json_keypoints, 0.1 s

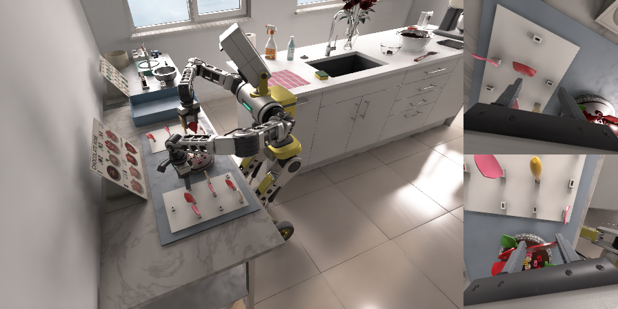R 363 -194 154, -2 -3 -100, -94 -33 3, 58. L 508 183 120, 1 1 -100, 18 -98 0, 72. Base. Camera 569 965 895, -27 -71 -65, -92 39 -5
{"right": {"points": [365.3, -190.4, 274.4, 399.8, -181.6, 153.4, 326.5, -207.2, 155.6]}, "left": {"points": [506.7, 182.1, 239.5, 515.8, 137.9, 119.3, 499.6, 227.9, 119.7]}, "base": [0.0, 0.0, 0.000]}

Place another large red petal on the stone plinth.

{"right": {"points": [376.0, -153.5, 269.4, 411.5, -158.2, 149.1, 337.6, -157.2, 149.9]}, "left": {"points": [516.1, 216.9, 238.5, 517.8, 171.2, 118.5, 515.1, 262.6, 118.5]}, "base": [-0.1, 0.0, 0.000]}
